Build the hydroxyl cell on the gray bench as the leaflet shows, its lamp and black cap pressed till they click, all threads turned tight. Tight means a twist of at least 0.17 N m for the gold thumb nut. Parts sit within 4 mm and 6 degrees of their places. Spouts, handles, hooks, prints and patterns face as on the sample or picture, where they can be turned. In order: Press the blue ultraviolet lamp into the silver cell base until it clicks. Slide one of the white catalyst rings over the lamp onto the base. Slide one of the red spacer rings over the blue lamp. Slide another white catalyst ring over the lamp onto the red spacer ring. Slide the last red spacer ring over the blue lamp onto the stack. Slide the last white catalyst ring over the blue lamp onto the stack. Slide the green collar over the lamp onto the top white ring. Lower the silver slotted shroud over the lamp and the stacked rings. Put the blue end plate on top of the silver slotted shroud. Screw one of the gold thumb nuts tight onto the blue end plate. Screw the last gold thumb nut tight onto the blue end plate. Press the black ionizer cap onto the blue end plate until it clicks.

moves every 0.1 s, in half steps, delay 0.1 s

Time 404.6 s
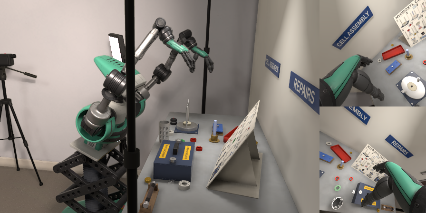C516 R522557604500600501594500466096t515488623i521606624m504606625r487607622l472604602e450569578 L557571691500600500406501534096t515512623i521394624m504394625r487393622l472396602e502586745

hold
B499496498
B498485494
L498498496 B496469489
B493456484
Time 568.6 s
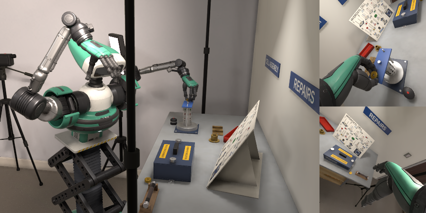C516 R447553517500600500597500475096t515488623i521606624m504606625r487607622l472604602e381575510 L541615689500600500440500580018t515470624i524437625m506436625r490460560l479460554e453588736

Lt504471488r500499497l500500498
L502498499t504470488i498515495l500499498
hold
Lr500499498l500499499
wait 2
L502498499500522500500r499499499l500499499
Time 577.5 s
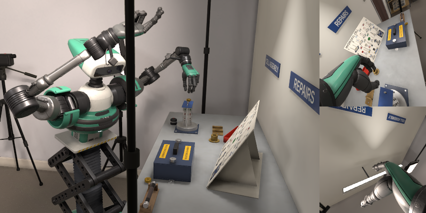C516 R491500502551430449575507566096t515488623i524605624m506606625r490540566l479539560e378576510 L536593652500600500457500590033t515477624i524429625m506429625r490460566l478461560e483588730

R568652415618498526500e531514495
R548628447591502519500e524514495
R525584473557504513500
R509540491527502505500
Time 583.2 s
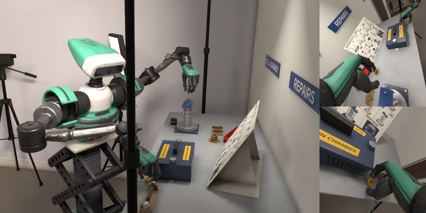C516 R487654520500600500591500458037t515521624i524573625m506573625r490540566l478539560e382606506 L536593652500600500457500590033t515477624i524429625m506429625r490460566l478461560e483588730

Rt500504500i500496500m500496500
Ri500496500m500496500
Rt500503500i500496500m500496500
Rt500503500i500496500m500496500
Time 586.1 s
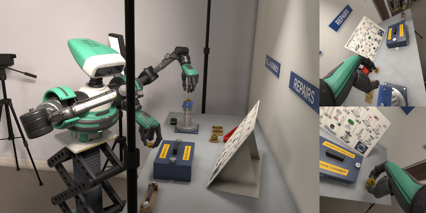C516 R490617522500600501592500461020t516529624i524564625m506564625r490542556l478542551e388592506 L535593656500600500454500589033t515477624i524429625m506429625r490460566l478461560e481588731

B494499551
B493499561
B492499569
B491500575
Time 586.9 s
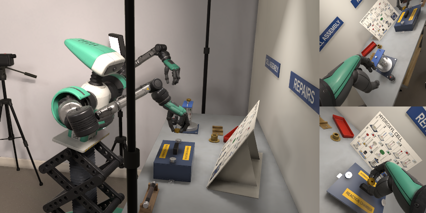C516 R521617569500600500600500500020t516529624i524564625m506564625r490542556l478542551e434592514 L509593710500600500423500564033t515477624i524429625m506429625r490460566l478461560e428588757

B491499581
B491499576
B492499570
B493499561
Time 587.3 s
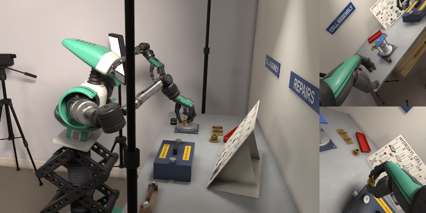C516 R529617598500600500598500522020t516529624i524564625m506564625r490542556l478542551e456592526 L487593733500600500411500546033t515477624i524429625m506429625r490460566l478461560e398588762

B494500552
B495500542
B497500530
B498500518
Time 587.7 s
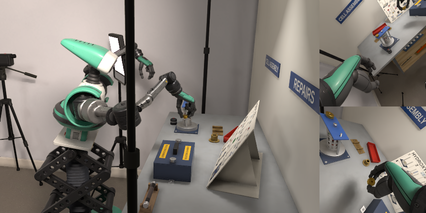C516 R530617616500600500594500534020t516529624i524564625m506564625r490542556l478542551e468592535 L472593744500600500406500534033t515477624i524429625m506429625r490460566l478461560e380588761

hold
hold
hold
hold
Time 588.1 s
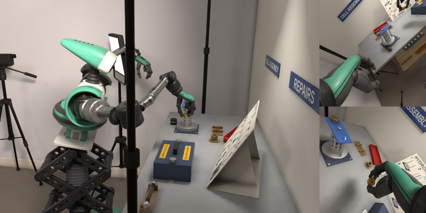C516 R531617617500600500594500535020t516529624i524564625m506564625r490542556l478542551e469592535 L471593744500600500406500533033t515477624i524429625m506429625r490460566l478461560e379588761

R501494517500494500500
R504490538500488500500
R508482565500480500500
R511478585500474500500
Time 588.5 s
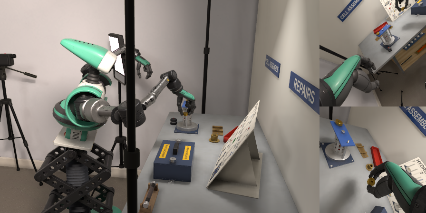C516 R531615624499600500591500542020t516529624i524564625m506564625r490542556l478542551e472592540 L471593744500600500406500533033t515477624i524429625m506429625r490460566l478461560e379588761

R512474601499468498500
R512474607499466498500e541484582
R513472609501466497500e535482585
R512472607502466499500e531484589
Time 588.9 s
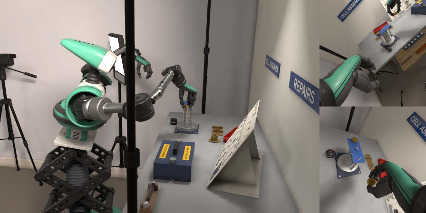C516 R534611642500600499581501559020t516529624i524564625m506564625r490542556l478542551e479590552 L471593745500600500406500533033t515477624i524429625m506429625r490460566l478461560e379588761

R513474602502468499500e525488590
R510478592502472499500e518490586
R506494565501480497500e509498558
R503514534501490497500e504504527
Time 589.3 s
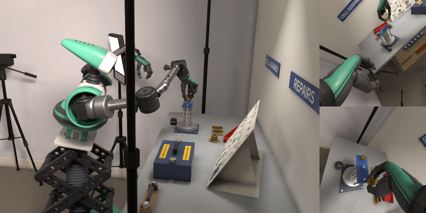C516 R536607663499600500565500576020t516529624i524564625m506564625r490542556l478542551e485587573 L471593745500600500406500533033t515477624i524429625m506429625r490460566l478461560e379589761

R502516510
R500508500
R499504498500500500500
hold
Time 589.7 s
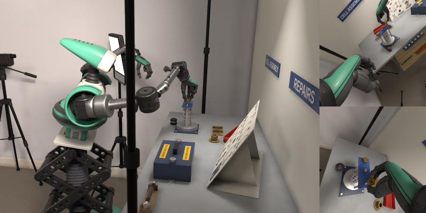C516 R537609665500600500564500577020t516529624i524564625m506564625r490542556l478542551e485587574 L471593744500600500406500533033t515477624i524429625m506429625r490460566l478461560e378588761

R500498500
hold
hold
hold
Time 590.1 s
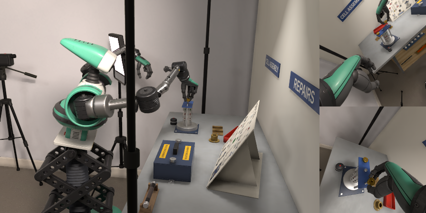C516 R537609665500600500564500577020t516529624i524564625m506564625r490542556l478542551e485587574 L471593745500600500406500533033t515477624i524429625m506429625r490460566l478461560e378588761

Rt501508499r500501499
R498504501
R497514504
R497520504
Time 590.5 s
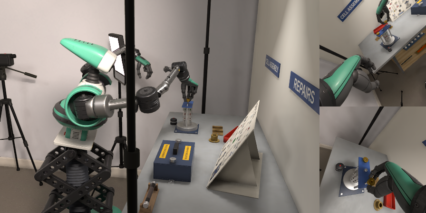C516 R537609665500600500564500577020t516528624i524564625m506564625r490543556l478542551e485587574 L471593745500600500406500533033t515477624i524429625m506429625r490460566l478461560e378588761

R498520501
R500518500
R500518500
R500514500500520500500
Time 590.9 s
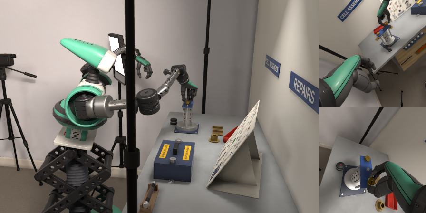C516 R537614665500600500564500577020t516528624i524563625m506564624r490543556l478542551e485590573 L471593745500600500406500533033t515477624i524429625m506429625r490460566l478461560e378588761

R497508499500556500500
R497502499500586500500
R498500501500600500500e496462539
R498500501500602500500
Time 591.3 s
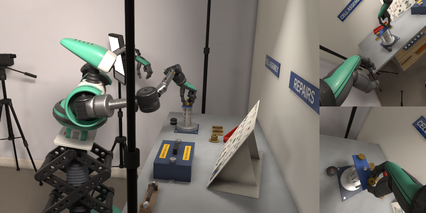C516 R537615665500600500593500537020t516529624i524564625m506565625r490543556l478542551e485585577 L471593745500600500406500533033t515477624i524429625m506429625r490460566l478461560e378588761

R498500501500602500500
R498498501499580498500e491474566
R497498499499544498500
hold
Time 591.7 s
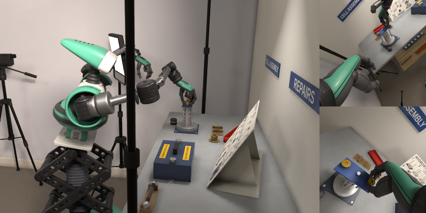C516 R536615665500600500599500484020t516529624i524564625m506565625r490543556l478542551e484580588 L471593745500600500406500533033t515477624i524429625m506429625r490460566l478461560e379588761

hold
hold
R498500501500498500500t500506499i499496499m500496499
Rt500502500i500498500m500499500
Rt500499500i500501500m500501500
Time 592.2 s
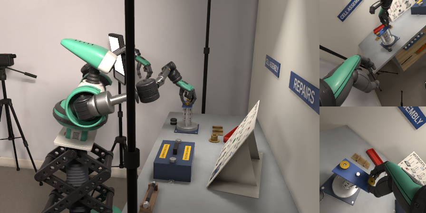C516 R537615665500600500599500483020t516529624i524564625m506565625r490543556l478542551e484580588 L471593745500600500406500533033t515477624i524429625m506429625r490460566l478461560e379588761

Rt500499500i500501500m500501500
R498500501498500496500t500498500i500502500m500502500
R500500500498500492500t500497500i500502500m500502500
R505498497498500490500t500496500i500504500m500504500
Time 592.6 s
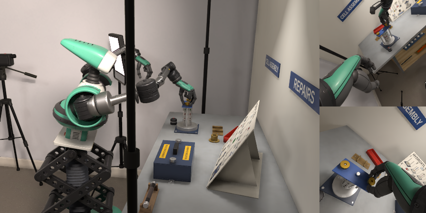C516 R536615665503600500599497484025t516527625i524567626m506568625r490543556l478542551e484580588 L471593745500600500406500533033t515477624i524429625m506429625r490460566l478461560e379588761

R514498498498500492500r500500501l500500501
R522498510m500501500r500499504l501498503
R530500521501502497500
R535500514t500503499r500498503
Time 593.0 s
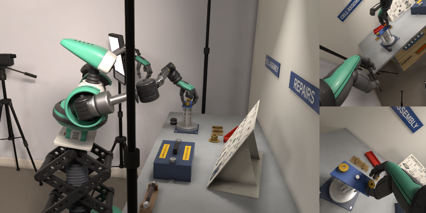C516 R540615667506600499598493484036t516519625i524570626m506570625r490542559l478540553e484581591 L471592744500600500406500533033t515477624i524429625m506429625r490460566l478461560e378588761

R541500498t499506499r500499502l500500502
R533500476
R519500460t497506499
R496500453t493504499
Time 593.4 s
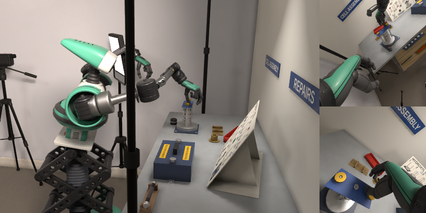C516 R547615665507600499598493483027t522528624i524570626m506570625r490541561l478540555e484581591 L471593745500600500406500533033t515477624i524429625m506429625r490460566l478461560e378588761

R475500461500498500500t491498500
R459502484t492493501
R457502507t496491502e498490492
R472500529t499492501
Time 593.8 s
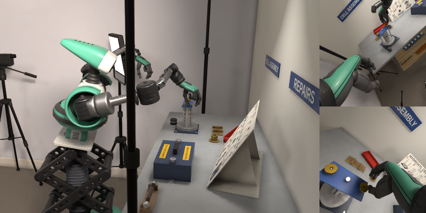C516 R541615660507600499598493483029t511526624i524570626m506570625r490541561l478540555e484581584 L471592744500600500406500533033t515477624i524429625m506429625r490460566l478461560e379588761

R489498538t502495501
R511498537
R528500527t505501501
R538500506t505504500
